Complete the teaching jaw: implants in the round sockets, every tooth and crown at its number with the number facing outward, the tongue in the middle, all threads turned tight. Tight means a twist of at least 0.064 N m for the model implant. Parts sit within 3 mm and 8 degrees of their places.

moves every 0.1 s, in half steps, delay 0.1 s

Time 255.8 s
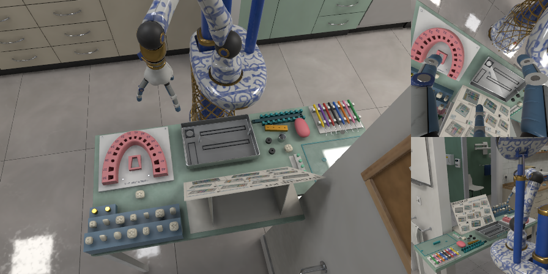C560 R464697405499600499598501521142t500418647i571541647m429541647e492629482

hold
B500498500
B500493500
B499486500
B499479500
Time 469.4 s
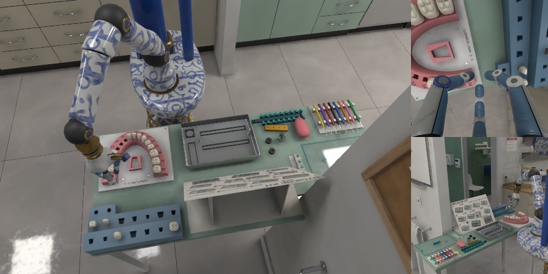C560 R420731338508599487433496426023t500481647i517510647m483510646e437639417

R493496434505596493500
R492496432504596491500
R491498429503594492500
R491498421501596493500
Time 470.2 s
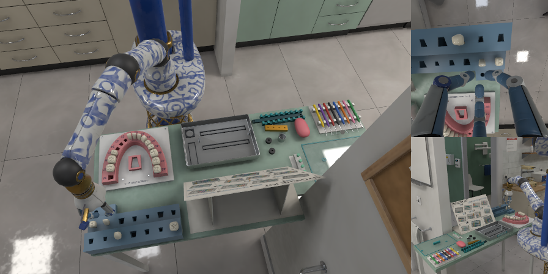C560 R417732309502599487414508551023t500481647i517510647m483510646e441663393

R498530492497520499500
R499518498
R500510500
R500502500
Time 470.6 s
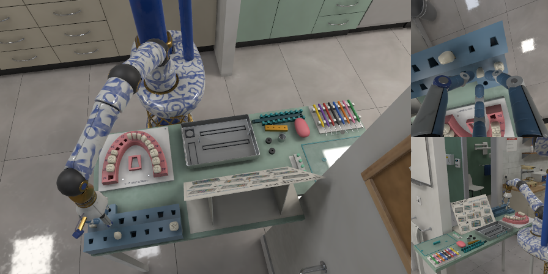C560 R417738307501599486422510562023t500481647i517510647m483510646e441665392

R500500500500500500500
hold
hold
R498510501
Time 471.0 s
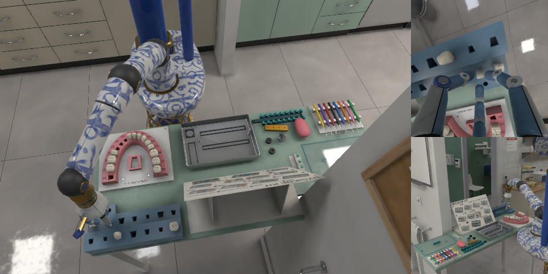C560 R417738307501599486422510562023t500481647i517510647m483510646e441665392

R498522501
R500530500
R500530500
R500524500
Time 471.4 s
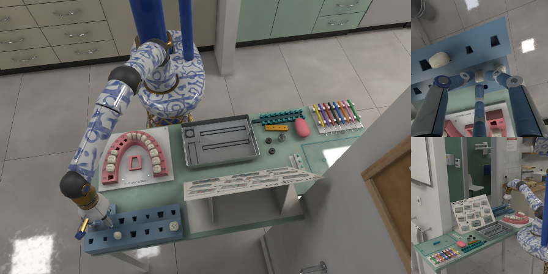C560 R416744307501599486422510562023t500481647i517510647m483510646e441667391

R500514500
R500506500
R500502500
hold
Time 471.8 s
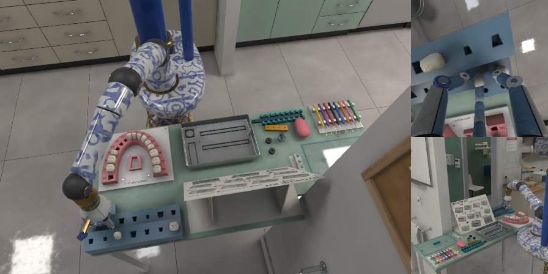C560 R416746306501599486422510562023t500481647i517510647m483510646e441667391

hold
Rt500503500i497499500m502499500
Rt500505500i495498500m504498500
Rt500505500i495497500
Rt500505500i495497500m504498500
Rt500505500i495497500m504497500
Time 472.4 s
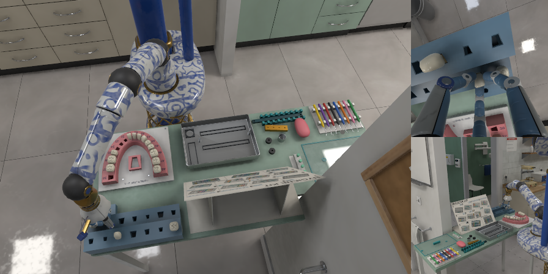C560 R416746306501599486422510562015t500485647i513508647m486508647e441667391

Rt500503499i496498498m503498499
Rt500506496i491495494m508495495
Rt500510494i486492491m513492492
Rt500511494m513492492
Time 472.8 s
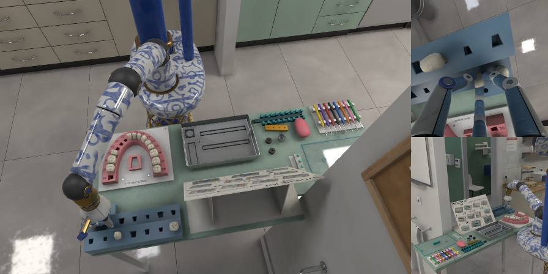C560 R416746306501599486422510562012t500487646i512507646m487507646e441667391

R500492500t500510495
R500484500
R500478500i488494493
R500472500
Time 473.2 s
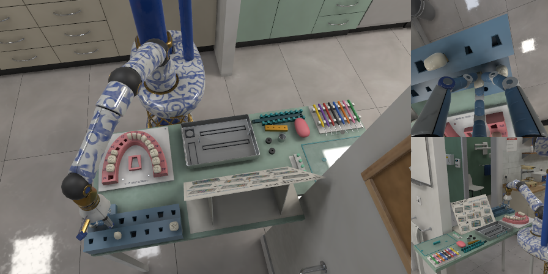C560 R416743306501599486422510562011t500487646i511506646m487507646e441666391

R500466500
R499460503
R500452513500496500500
R502446530500492500500
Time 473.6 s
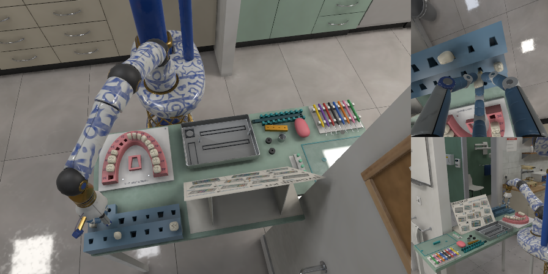C560 R416734308501599485421510561011t500487646i511506646m487507646e441663393

R504458565502488499500
R507478597502484499500
R508488613502482499500i488496493m513492492
R509492614503480501500
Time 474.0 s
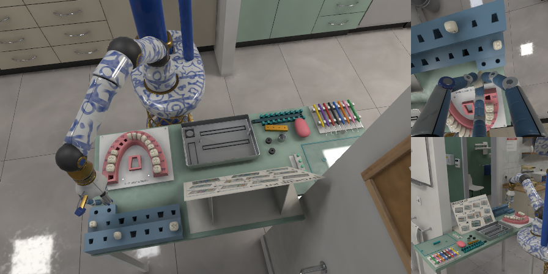C560 R417728326503599485415510551011t500487646i511506646m487507646e444644408

R508492613503478501500
R509492614503476501500
R507492615502476499500
R508492613502476499500
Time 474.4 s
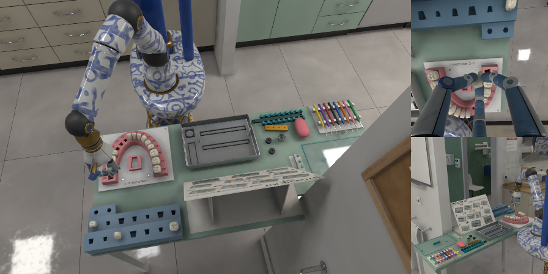C560 R419727351505599486407510536011t500487646i511506646m488507646e445631428

R507492611503478501500
R507492611504480500500
R507492611504480498500
R506498609502482499500
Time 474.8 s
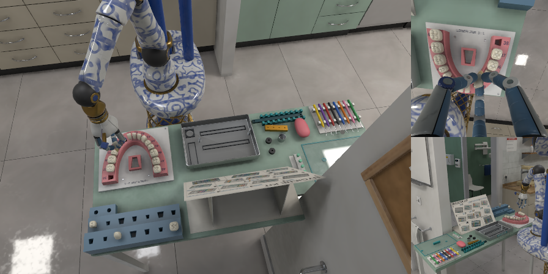C560 R420725376507599487402509520011t500487646i511506645m488507646e447624448

R503522581503486501500i488497494
R502546548503490501500
R501554520
R499546507
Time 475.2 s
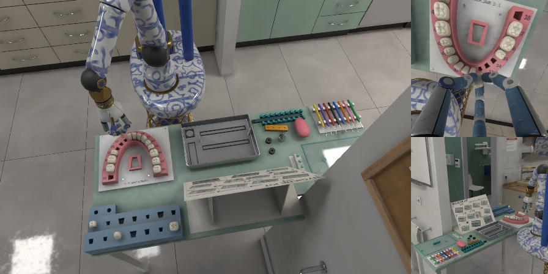C560 R420733388507599488401509513011t500487646i511506646m487507646e447623454

R499528503502500499500
R500514500m513491491
hold
hold
